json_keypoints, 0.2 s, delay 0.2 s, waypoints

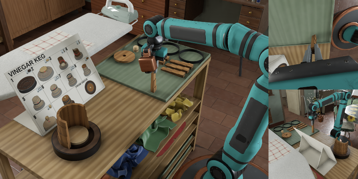R 518 -60 131, 0 0 -100, -98 -21 0, 10. Camera -172 965 938, 49 -63 -60, -79 -62 0
{"arm": {"points": [517.8, -59.9, 251.0, 532.8, -56.9, 131.0, 503.2, -63.2, 130.9]}}

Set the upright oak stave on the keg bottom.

{"arm": {"points": [517.2, -59.4, 269.8, 527.6, -57.2, 149.9, 507.9, -61.3, 149.8]}}
